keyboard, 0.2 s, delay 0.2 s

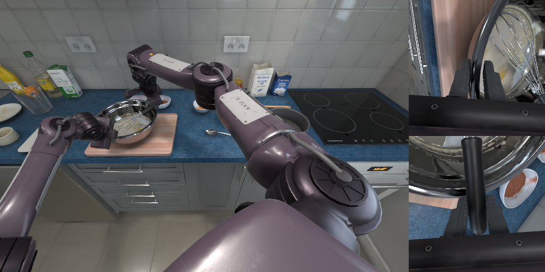R -238 462 664, -11 89 45, -54 -43 72, 22. L -382 498 476, -16 82 55, 8 -55 83, 16. Camera 609, 0 72 70, 100 0 0

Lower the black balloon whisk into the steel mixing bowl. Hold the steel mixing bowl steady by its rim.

R> z22 L> x16
